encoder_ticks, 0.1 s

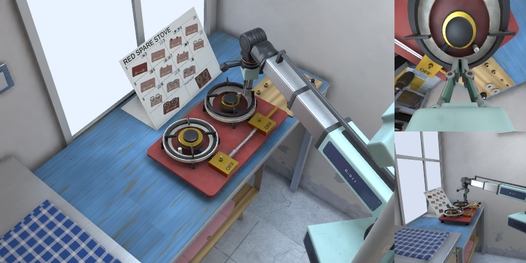R joints -24 101 129 129 0 -101 -65, 696 282 131, -1 0 -100, 100 -3 -1, 5. Torso joints 536. Base. Camera -433 630 1241, 65 -9 -75, -14 -99 0
1780,3194,129,129,2051,900,1312,5,536,0,0,2048

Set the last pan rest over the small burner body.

1781,3183,127,127,2054,913,1310,0,536,0,0,2048
